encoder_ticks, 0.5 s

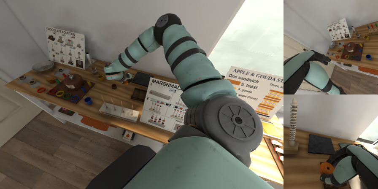R joints 107 50 -125 98 -130 90 -34, 534 -290 142, 31 -1 -95, -8 -100 -1, 27, tips 12 19 104, 18 58 105, 4 58 105. L joints 136 74 -82 112 135 -107 103, 414 146 519, 0 0 -100, -100 0 0, 81, tips 13 10 103, 18 -89 104, 3 -90 105. Torso joints 265. Base. Head -39 47. Camera 108 -50 607, 46 -43 -78, -62 -78 7
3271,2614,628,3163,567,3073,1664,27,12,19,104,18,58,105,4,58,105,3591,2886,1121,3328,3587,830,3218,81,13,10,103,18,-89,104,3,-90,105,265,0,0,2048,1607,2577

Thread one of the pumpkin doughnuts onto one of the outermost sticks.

3363,2538,662,3306,518,3077,1661,12,13,29,102,17,50,103,4,55,104,3591,2887,1121,3328,3587,831,3217,81,13,10,103,18,-89,104,3,-90,105,265,0,0,2048,1607,2577
